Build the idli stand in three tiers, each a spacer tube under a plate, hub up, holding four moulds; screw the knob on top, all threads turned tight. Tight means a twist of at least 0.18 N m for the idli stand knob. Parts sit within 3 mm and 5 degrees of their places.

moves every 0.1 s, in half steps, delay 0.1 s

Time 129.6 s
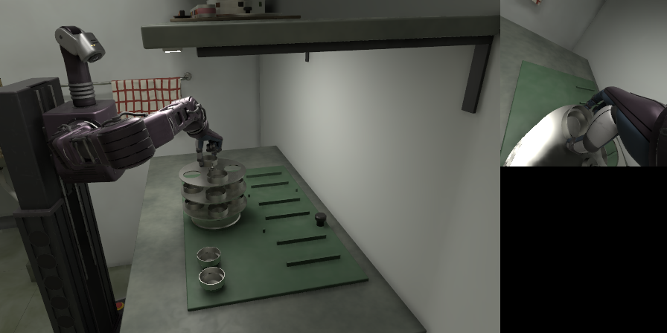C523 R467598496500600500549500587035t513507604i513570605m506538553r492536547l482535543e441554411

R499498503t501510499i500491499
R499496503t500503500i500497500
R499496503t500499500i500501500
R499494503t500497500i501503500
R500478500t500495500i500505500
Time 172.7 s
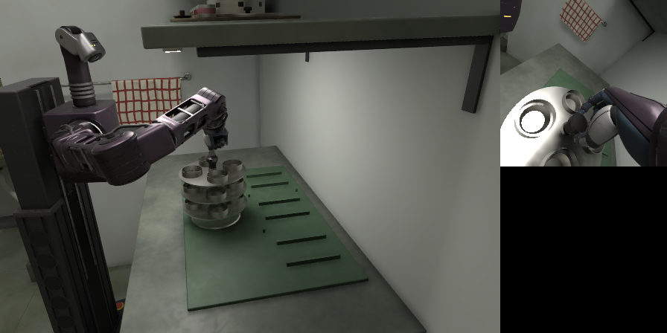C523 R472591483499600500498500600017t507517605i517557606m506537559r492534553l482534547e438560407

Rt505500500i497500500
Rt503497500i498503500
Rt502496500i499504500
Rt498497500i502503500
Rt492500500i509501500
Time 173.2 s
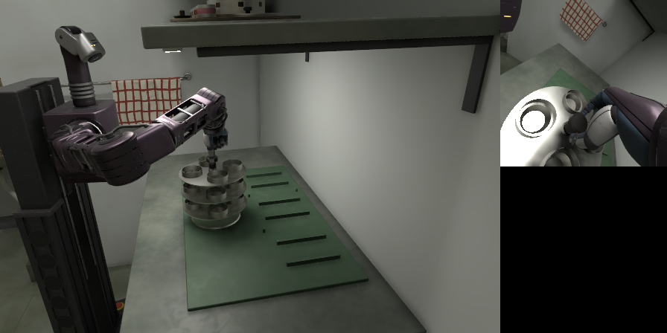C523 R472591482500600500498500600023t512514605i512560606m506537559r492534553l482534547e438560407

Rt486504500i514497500
Rt485507500i514494500
Rt491508499i508492499
Rt500509500i500491499
Rt507511500i495489498
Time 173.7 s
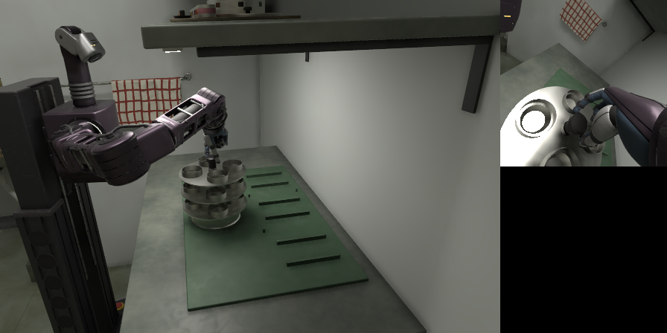C523 R472591483500600500498500600014t496520604i529555606m506537559r492534553l482534547e438560406

Rt508511499i493489497
Rt509507500i495491498
Rt509506500i494492498
Rt510506500i494492497
Rt511506499i493492497
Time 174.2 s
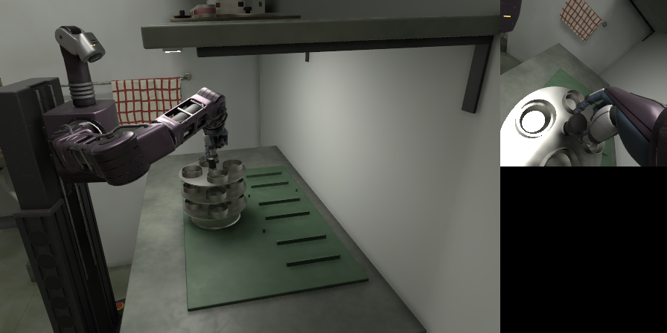C523 R472591483500600500498500600011t500522605i526553606m506537559r492534553l482534547e438560407

Rt511507498i492492496
Rt511508498i492492497
Rt511509498i493491497
Rt510510498i495490497
hold
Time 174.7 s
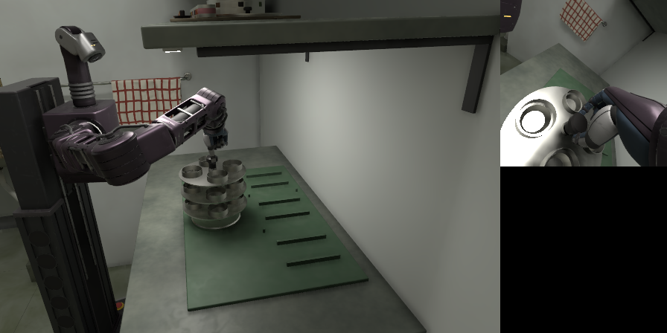C523 R472591483500600500498500600018t508517605i515557606m506537559r492534553l482534547e438560407

Rt503499500i498502500
Rt501496500i500505500
Rt499497500i501505500
Rt494499500i506502500
Rt488502500i512498500
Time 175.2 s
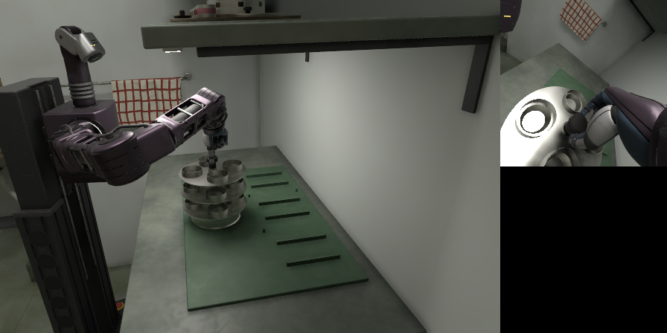C523 R472591482500600500498500600024t512513605i513561605m506537559r492534553l482534547e438560407

Rt485506500i515494500
Rt489508500i511493500
Rt496509499i503492499
Rt504511499i496490498
Rt508512499i493489497
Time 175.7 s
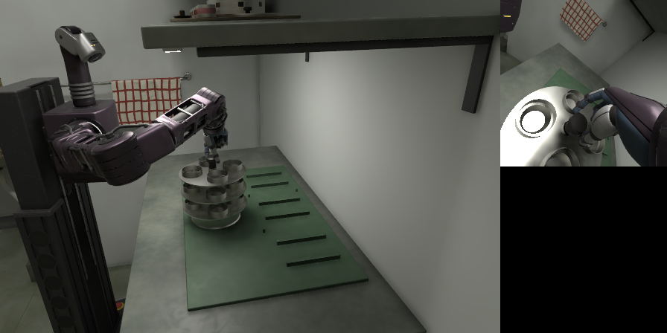C523 R472591483500600500498500600012t496521605i528554605m506537559r492534553l482534547e438560407

Rt509507500
Rt509506500i494491498
Rt510505500
Rt510506499i493492497
Rt511506499i493492497
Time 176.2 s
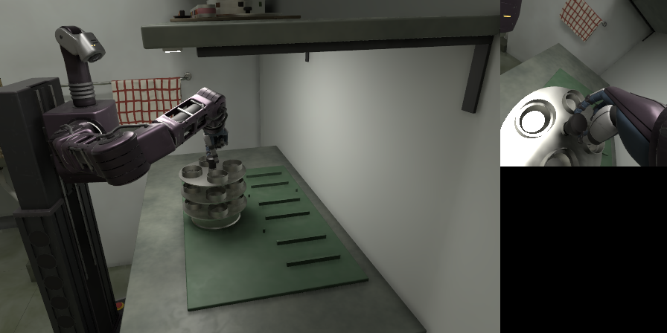C523 R472591483500600500498500600012t500521605i525554606m506537559r492534553l482534547e438560407

Rt512507498i493492496
Rt512508498i494491497
Rt511510498i495490497
Ri496490497
Rt504500500i497501500
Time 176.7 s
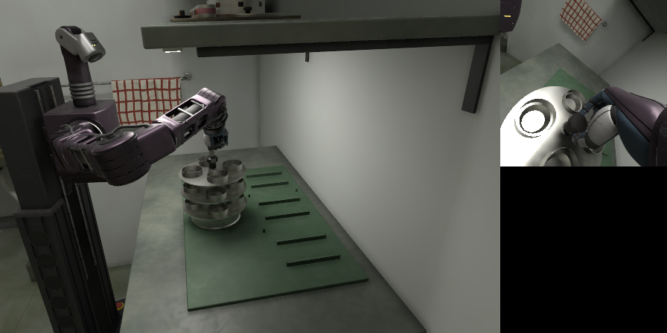C523 R472591483499600500498500600018t509517605i515557606m506537559r492534553l482534547e438560407

Rt502497500i498503500
Rt501496500i500504500
R497500503t497497500i503503500
Rt491500500i510500500
Rt485504500i514496500
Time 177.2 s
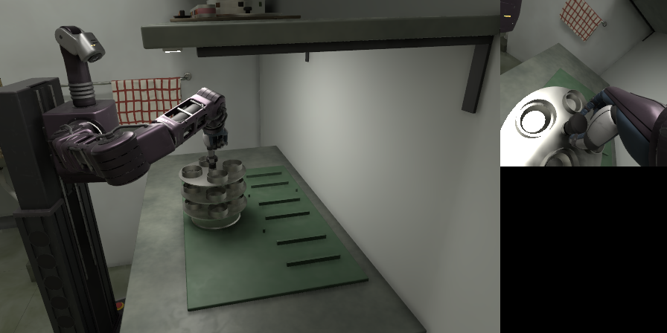C523 R472591483500600500498500600024t510513605i514561606m506537559r492534553l482534547e438560406

Rt486507500i514493500
Rt493508500i507492500
Rt502510500i499490499
Rt508512499i494489497
Rt510508500i494491498
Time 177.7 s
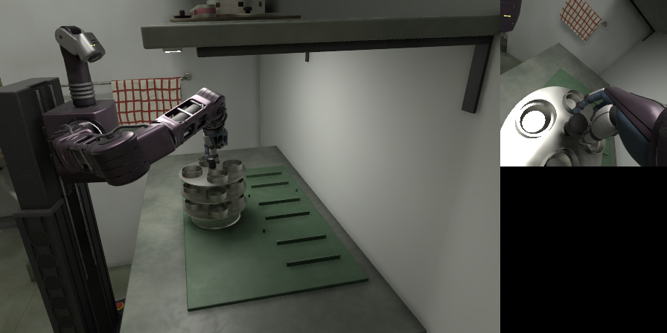C523 R472591483500600500498500600011t497522605i528552606m506537559r492534553l482534547e438560407

Ri494492498
Rt509507500
Rt509507499i493492497
Rt510507499i493493497
Rt511508498i492493496
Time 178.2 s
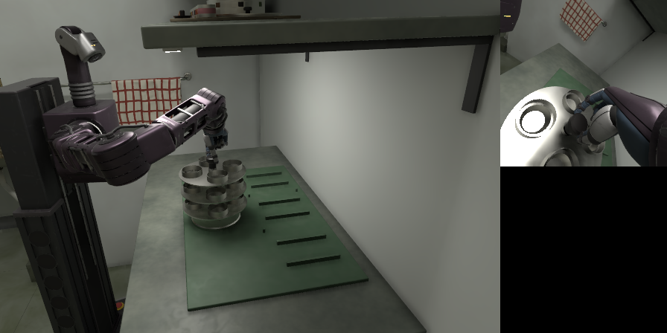C523 R472591483499600500498500600013t501520605i524554606m506537559r492534553l482534547e438560407

Rt512509498i493492497
Rt511510498i494491497
Rt510511498i496490498
Rt504500500i496500500
Rt503498500i498503500
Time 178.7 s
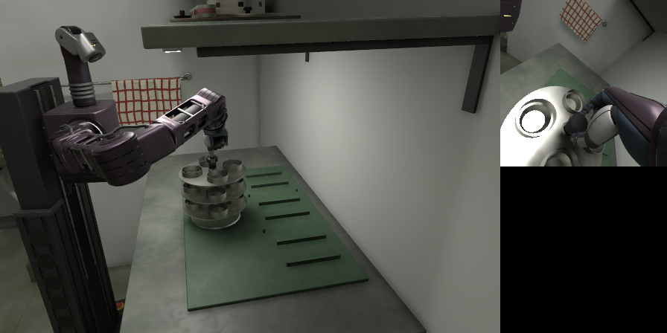C523 R472591483500600500498500600019t510516605i514557606m506537559r492534553l482534547e438560407

Rt501496499i499505499
Rt500498499i502504499
Rt493500500i507501500
Rt487503500i513497500
Rt485506500i514494500
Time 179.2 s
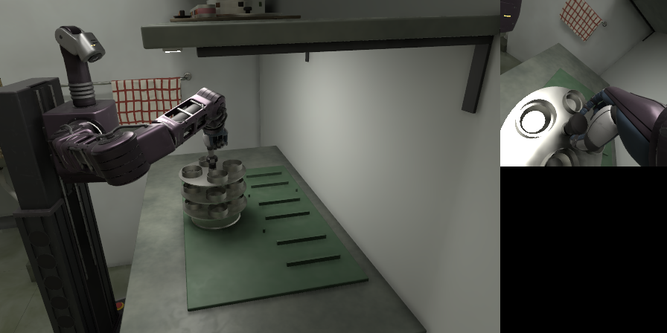C523 R472591483500600500498500600024t508513605i517561605m506537559r492534553l482534547e438560407

Rt490508500i510493500
Rt498509500i502492499
Rt506511500i496489499
Rt508512499i493488497
Rt509507500i494491498
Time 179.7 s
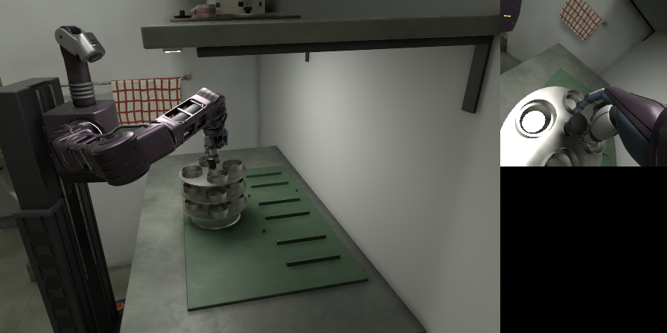C523 R472591483500600500498500600010t498523605i527552605m506537559r492534553l482534547e438560407

Rt509506500
Rt510506499i494492497
Rt510507499i493493497
R498500501t511507499i492493497
Rt512508498i493492497
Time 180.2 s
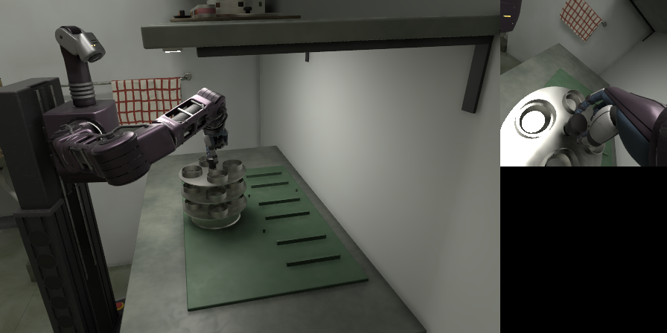C523 R472591483499600500498500600014t502520605i523554606m506537559r492534553l482534547e439560407

Rt511509498i494491497
Rt510510498i495490497
Rt508511498
Rt503499500i497502500
Rt502497500i499505500
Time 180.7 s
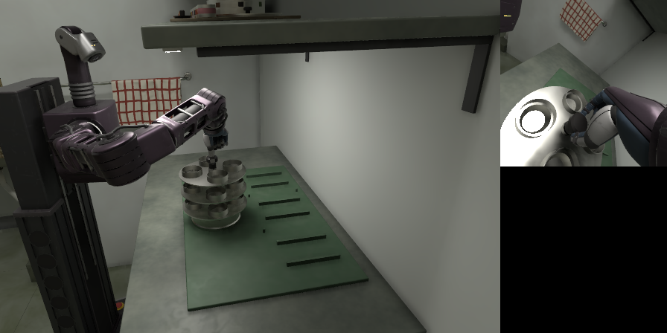C523 R472591483500600500498500600019t511516605i513557605m506537559r492534553l482534547e438560406

Rt501496500i500505500
Rt496498500i505503500
Rt489501500i511499500
Rt485505500i515495500
Rt487507500i513493500
